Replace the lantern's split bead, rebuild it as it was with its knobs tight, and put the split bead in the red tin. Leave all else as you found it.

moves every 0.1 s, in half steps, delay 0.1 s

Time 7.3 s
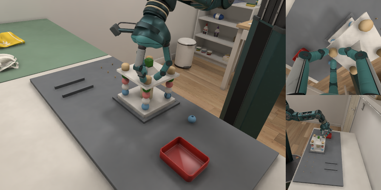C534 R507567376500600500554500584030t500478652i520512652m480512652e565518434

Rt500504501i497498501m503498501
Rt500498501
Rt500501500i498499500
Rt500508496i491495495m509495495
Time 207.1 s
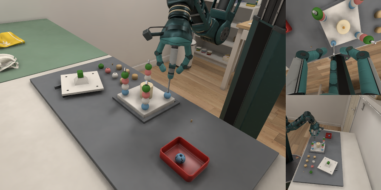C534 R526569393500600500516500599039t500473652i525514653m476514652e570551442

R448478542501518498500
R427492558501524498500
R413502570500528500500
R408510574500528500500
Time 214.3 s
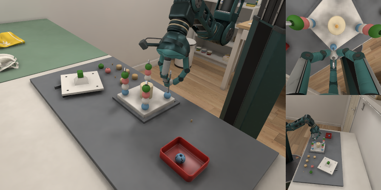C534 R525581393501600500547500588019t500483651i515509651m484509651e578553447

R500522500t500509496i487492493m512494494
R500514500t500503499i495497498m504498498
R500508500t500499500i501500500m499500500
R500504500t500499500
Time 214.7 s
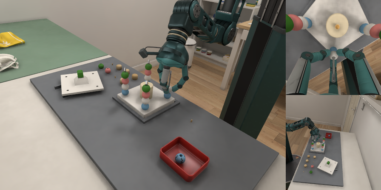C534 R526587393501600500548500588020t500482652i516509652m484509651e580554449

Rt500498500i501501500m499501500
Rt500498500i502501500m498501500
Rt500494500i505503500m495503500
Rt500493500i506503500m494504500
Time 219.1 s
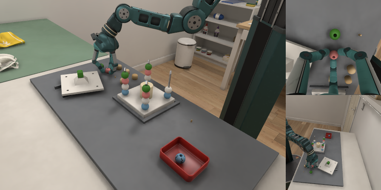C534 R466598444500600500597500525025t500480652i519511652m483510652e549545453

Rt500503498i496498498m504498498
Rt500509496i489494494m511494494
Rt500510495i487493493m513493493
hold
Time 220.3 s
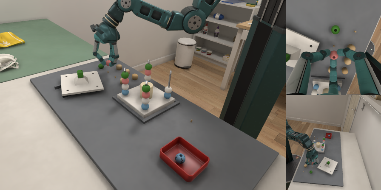C534 R468587442499600500595501531019t500482652i517510651m485509651e549545453

R571438442501470498500t500512494i484491491m516491491
R576446436499470497500t500513494i483490491
R579456433499472497500
R582460432501472498500
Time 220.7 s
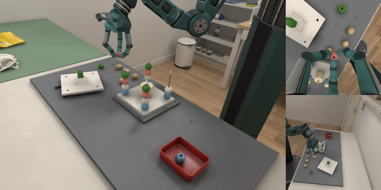C534 R482574431499600500587501550019t500483651i517510651m485508651e554547450

R583464430501470498500
R583468430499470497500
R584470429499470497500
R584472429499470497500
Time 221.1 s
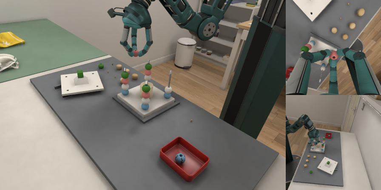C534 R498566416499600500574501567019t500483651i516509651m485509651e560549446

R586476430499470497500
R583480430498472499500
R577486434500474500500
R568494443501478498500
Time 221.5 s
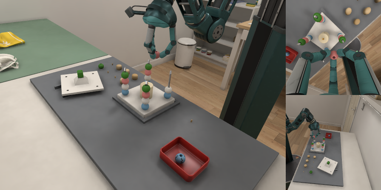C534 R516561402500600500559501581019t500483651i516509651m485509651e565550442

R546506462499484497500
R524514481498490499500t500511495i485491492m515492492
R510510493t500508496i489494494m511494494
R501504498498498499500
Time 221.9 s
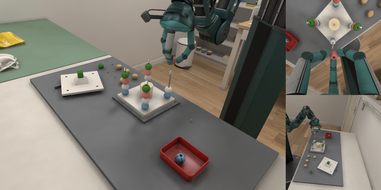C534 R526561393500600500548500588019t500483651i516509651m485509651e569550439

hold
hold
R496508498503500499500
R495516497
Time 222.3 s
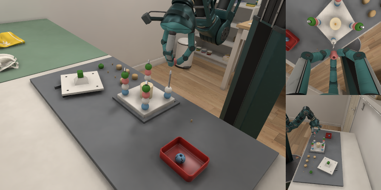C534 R526562393500600499547501588019t500482651i517510651m485509651e570551440

R495520497
R498518499
R500518500
R500516500
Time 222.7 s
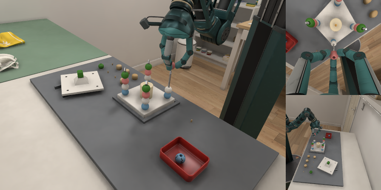C534 R525565392501600500547499588019t500482651i517510651m485509651e570551440

R500516500
R500518500
R500526500
R500538500
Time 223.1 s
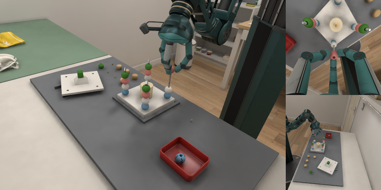C534 R525569392501600500547499588019t500482651i517510651m485509651e572552442

R500546500
R500550500
R500538500
R500524500t500506497i492495496m508495496
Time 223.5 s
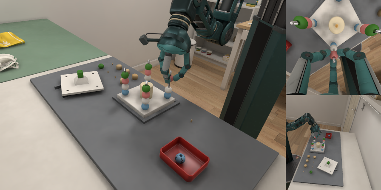C534 R525578392501600501547499588019t500482651i517510651m485509652e576553445

R500514500t500502499i497498499m503498499
R500510500t500499500i501500500m499500500
R500506500t500499500m499501500
Rt500498500i501501500m499501500
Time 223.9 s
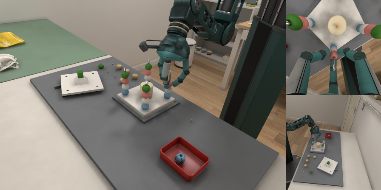C534 R525582392501600500547499588021t500481652i518510652m484509652e578553447

Rt500498500i502501500m498501500
Rt500494500i505503500m494504500
Rt500493500i506503500m493504500
R500498500i504502500
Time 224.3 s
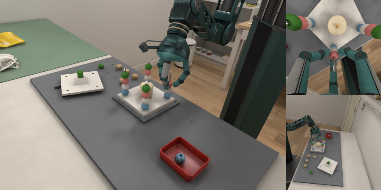C534 R525582392501600500547499588028t500478652i520512652m482511652e578553447

R500492500499500502500t500497501i502501501
R500480500
R500462500
R500446500
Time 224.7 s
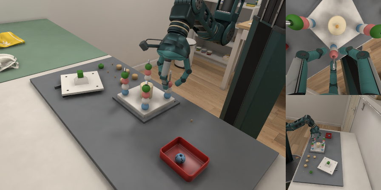C534 R525580392500600500547500588039t500472652i524514652m476514652e577553447

R500438500
R499436502
R490438508
R477446520
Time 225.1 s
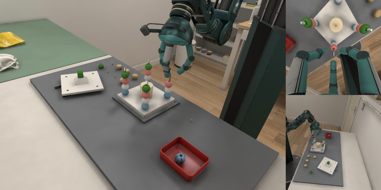C534 R525568392500600500547501588039t500472653i524514653m476514652e572552442

R455464541
R434486557
R421506571
R417520574
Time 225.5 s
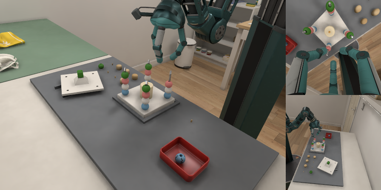C534 R517560400500600500547500588039t500472653i524514653m476514652e564550441

R417530574
R418534572
R421538571
R421542571
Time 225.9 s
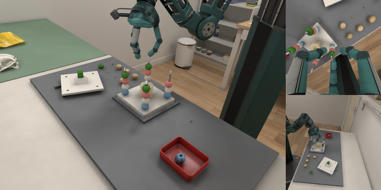C534 R500566415500600500547500588039t500472653i524514653m476514652e558548447

R421542571
R422542572
R421542569
R421544569
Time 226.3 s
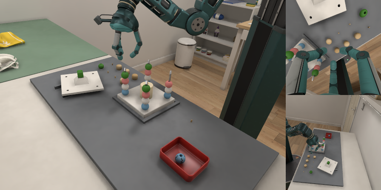C534 R484574430500600500547500588039t500472653i524514653m476514652e551546453

R421544569
R424544568
R428544564
R438540557
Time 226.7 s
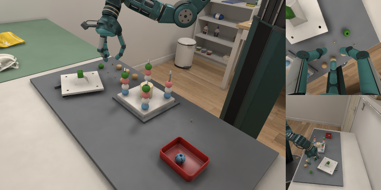C534 R468584445500600500547500588039t500472653i524514653m476514652e540539459

R455532539
R474522523
R489510510
hold
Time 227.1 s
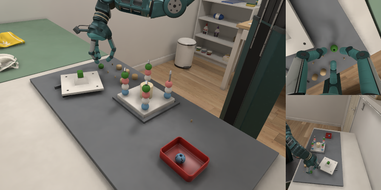C534 R458591454500600500547500588039t500472653i524514653m476514652e532532463

R500500500
hold
R500502500
R499508497500502500500
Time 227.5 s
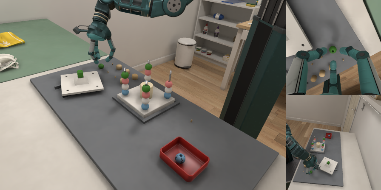C534 R457591455500600500547500588039t500472653i524514653m476514652e531532463

R500518496
R502524496
R500524500t500503500i497498500m502499501
R500520500t500509500i492496500m507496501
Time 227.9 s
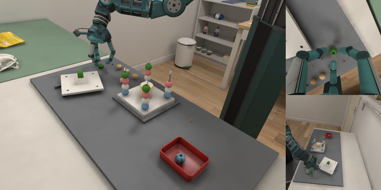C534 R457594454500600500548500588039t500472653i524514653m476514652e531532463

R500516500t500502500i498499500m502499500
R500514500t500506498i493496497m507496497
R500510500t500503500i498499500m503498500
Rt500505500i496498500m503498500
